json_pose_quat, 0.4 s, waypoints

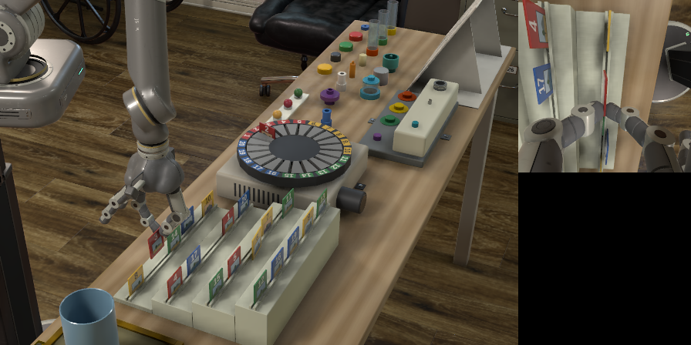R 380 -198 110, 0 0 -100, -93 37 0, 0, tips 0 -12 175, 30 113 166, 0 9 177, -30 113 166. Base. Camera 678 -1537 1104, -6 84 -54, 100 7 0
{"arm": {"position": [0.380, -0.198, 0.110], "rotation": [0.000, -0.561, 0.828, 0.000], "gripper": 0.000, "thumb": [0.000, -0.012, 0.175], "index": [0.030, 0.113, 0.166], "middle": [0.000, 0.009, 0.177], "ring": [-0.030, 0.113, 0.166]}, "base": [0.000, 0.000, 0.000]}

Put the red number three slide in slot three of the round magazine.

{"arm": {"position": [0.412, -0.131, 0.161], "rotation": [-0.006, -0.624, 0.781, 0.002], "thumb": [0.000, -0.002, 0.171], "index": [0.030, 0.100, 0.175], "middle": [0.000, -0.006, 0.170], "ring": [-0.030, 0.100, 0.175]}, "base": [0.000, 0.000, 0.001]}
